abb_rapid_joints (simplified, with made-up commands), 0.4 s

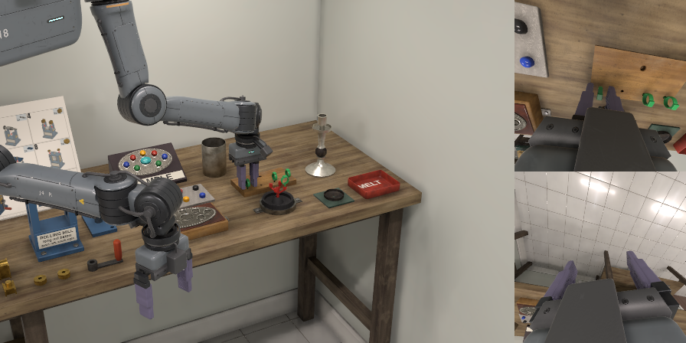R joints 16 -6 -18 77 -1 -94 20, 506 -82 166, 0 0 -100, 0 -100 0, 94. L joints 13 -4 72 77 47 -71 36, 192 566 36, 0 0 -100, 45 89 0, 26. Torso joints 668. Base. Camera 1329 -864 1009, -54 70 -46, 79 61 -1
T_ROB_R: MoveAbsJ [16.5,-5.7,-18.4,77.1,-1.1,-94.5,20.3], v10, fine, tool0;
T_ROB_R: g_MoveTo 94.0;
T_ROB_L: MoveAbsJ [12.5,-4.1,72.4,77.0,46.7,-71.5,36.4], v10, fine, tool0;
T_ROB_L: g_MoveTo 25.9;
Set_torso [668.4];
Set_base [0.0,0.0,0.0];

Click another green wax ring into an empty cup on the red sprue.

T_ROB_L: MoveAbsJ [12.5,-4.2,72.4,77.2,46.7,-71.5,36.3], v10, fine, tool0;
T_ROB_L: g_MoveTo 0.0;
